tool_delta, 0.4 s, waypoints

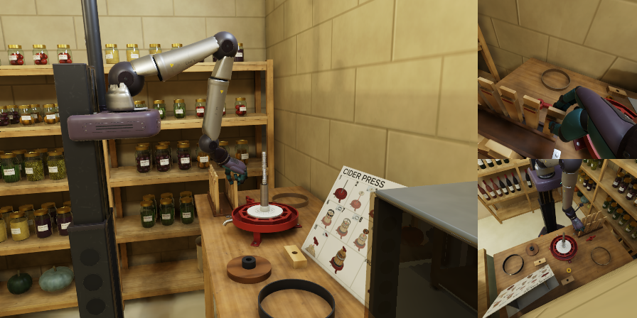R -26 377 1375, -8 91 40, 98 0 19, 12, tips 15 31 124, 24 57 126, 6 58 125, -10 40 66, -21 39 59. Base. Camera 515, -1 20 98, 100 3 0

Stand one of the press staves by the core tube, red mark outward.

R513500471500500500497t500503499i500500499m500500500r500500498l500500498
